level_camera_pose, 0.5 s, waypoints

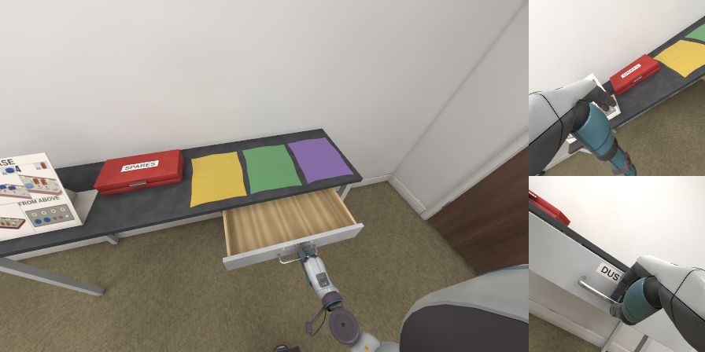R 158 779 243, -15 77 62, -18 -64 74, 6, tips 22 48 153, 30 74 154, 6 75 154. L -614 373 110, 0 100 0, 24 0 -97, 119, tips 21 13 152, 30 -130 154, 6 -130 154. Base. Head -14 48. Camera 1487, 0 74 67, 100 0 0
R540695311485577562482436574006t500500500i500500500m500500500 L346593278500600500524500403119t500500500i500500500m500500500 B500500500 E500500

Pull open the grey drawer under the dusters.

R540694307484577562481436575000t504530487i499479492m500490496 L346593277500600500524500403119
